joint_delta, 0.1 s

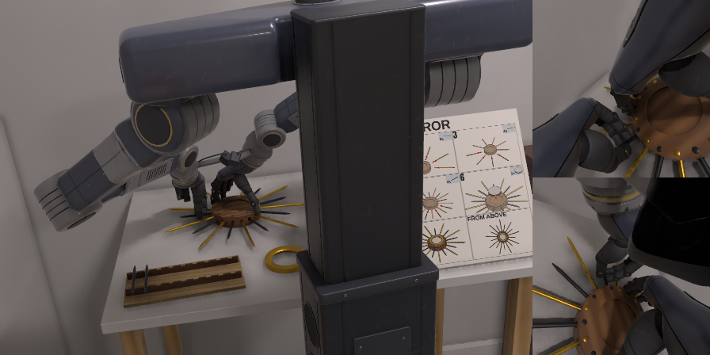R joints 2 85 -125 68 67 -24 48, 544 83 831, 0 0 -100, 74 68 0, 96, tips 15 -17 120, 21 111 122, 4 111 123, -13 105 122, -28 102 104. L joints 49 56 -95 86 33 -52 40, 557 169 822, 0 0 -100, -99 17 0, 1, tips 15 -39 124, 23 -55 125, 6 -55 125, -10 -43 56, -22 -42 51. Torso joints 603. Base. Camera -773 248 1479, 90 -17 -40, -22 -97 -9

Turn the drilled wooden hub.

R499499499499503500497500t498509502i500488504m501493501r500496501l500500500 L499498500502497498502499t501489496i499506498m499506497r500500500l500500500 B500500500
